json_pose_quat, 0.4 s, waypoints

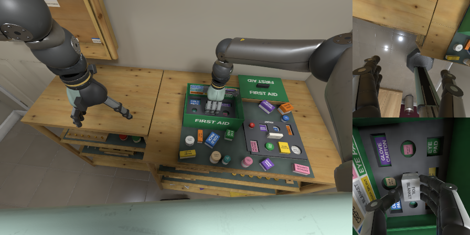R 597 -202 920, -2 0 -100, -99 17 2, 31, tips 0 -24 145, 23 24 147, 0 24 147, -23 24 147. L 409 210 1141, 0 0 -100, 0 -100 0, 126, tips 0 76 145, 23 -74 147, 0 -74 147, -23 -74 147. Base. Camera 127 -3 1548, 55 -3 -84, -4 -100 0
{"right": {"position": [0.597, -0.202, 0.920], "rotation": [0.010, 0.645, -0.764, -0.007], "gripper": 0.031, "thumb": [0.000, -0.024, 0.145], "index": [0.023, 0.024, 0.147], "middle": [0.000, 0.024, 0.147], "ring": [-0.023, 0.024, 0.147]}, "left": {"position": [0.409, 0.210, 1.141], "rotation": [0.001, 1.000, 0.000, -0.001], "gripper": 0.126, "thumb": [0.000, 0.076, 0.145], "index": [0.023, -0.074, 0.147], "middle": [0.000, -0.074, 0.147], "ring": [-0.023, -0.074, 0.147]}, "base": [0.000, 0.000, 0.000]}

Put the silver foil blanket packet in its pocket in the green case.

{"right": {"position": [0.597, -0.203, 0.910], "gripper": 0.016, "thumb": [0.000, -0.005, 0.138], "index": [0.023, 0.013, 0.144], "middle": [0.000, 0.013, 0.144], "ring": [-0.023, 0.013, 0.144]}, "left": {"position": [0.408, 0.210, 1.142]}}
